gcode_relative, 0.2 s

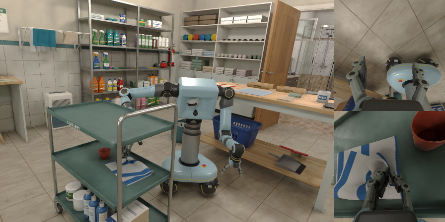R 435 -529 509, 54 -28 -80, -75 -59 -30, 2. L 450 241 419, -23 0 -97, 0 -100 0, 104. Camera 1790 -269 1233, -96 2 -27, 0 100 6

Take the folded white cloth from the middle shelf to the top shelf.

T1 G91 G1 X5.7 Y-6.4 Z-2.9 A0.9 B3.2 C2.6 S0.0
